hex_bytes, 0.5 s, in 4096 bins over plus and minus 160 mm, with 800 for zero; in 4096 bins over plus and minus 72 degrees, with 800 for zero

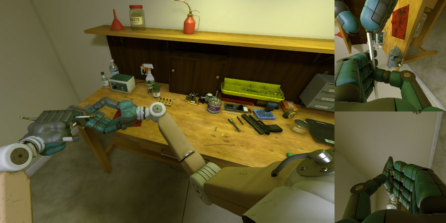R -305 398 444, -100 0 -6, 2 93 -37, 20, tips 0 -24 180, 43 21 184, 14 21 184, -14 21 184, -43 21 184. L -425 445 426, -6 46 89, 3 89 -46, 0, tips 0 -29 148, 43 -48 185, 14 -48 185, -14 -48 185, -43 -48 185. Camera 694, 0 65 76, 100 0 0

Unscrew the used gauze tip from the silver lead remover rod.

8277FC7FF7FE7FFAA9E00800800800800800800800800800800800800800800800800800800800800800FFF800800800800800800800800800800800800800800800
